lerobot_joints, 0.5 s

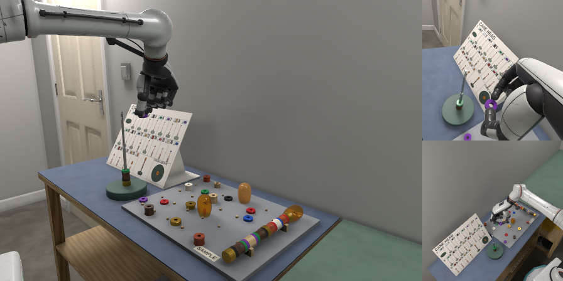R joints -3 4 85 10 90 -73, 556 182 282, -20 15 -97, 65 76 -1, 10, tips 25 43 155, 26 85 157, 9 64 89, -15 61 80, -31 59 72. Torso joints 328. Base. Camera 220 -689 429, 54 80 -24, 83 -56 0
{"j1.pos": -3.2, "j2.pos": 4.5, "j3.pos": 85.0, "j4.pos": 9.6, "j5.pos": 89.6, "j6.pos": -72.7, "grip.pos": 7, "thumb_x.pos": 24.7, "thumb_y.pos": 43.0, "thumb_z.pos": 155.0, "index_x.pos": 25.5, "index_y.pos": 84.7, "index_z.pos": 157.0, "middle_x.pos": 8.9, "middle_y.pos": 64.2, "middle_z.pos": 89.2, "ring_x.pos": -14.7, "ring_y.pos": 61.0, "ring_z.pos": 79.7, "little_x.pos": -31.2, "little_y.pos": 59.1, "little_z.pos": 72.1, "t1.pos": 328.1, "forward.pos": 0.0, "left.pos": 0.0, "turn_left.pos": 0.0}

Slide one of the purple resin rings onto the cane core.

{"j1.pos": -12.8, "j2.pos": 6.3, "j3.pos": 79.9, "j4.pos": 8.5, "j5.pos": 88.9, "j6.pos": -65.2, "grip.pos": 0, "thumb_x.pos": 25.4, "thumb_y.pos": 49.4, "thumb_z.pos": 152.6, "index_x.pos": 26.5, "index_y.pos": 79.1, "index_z.pos": 154.6, "middle_x.pos": 8.9, "middle_y.pos": 64.3, "middle_z.pos": 89.2, "ring_x.pos": -14.7, "ring_y.pos": 60.9, "ring_z.pos": 79.7, "little_x.pos": -30.5, "little_y.pos": 58.9, "little_z.pos": 72.3, "t1.pos": 328.1, "forward.pos": 0.0, "left.pos": -0.1, "turn_left.pos": 0.0}
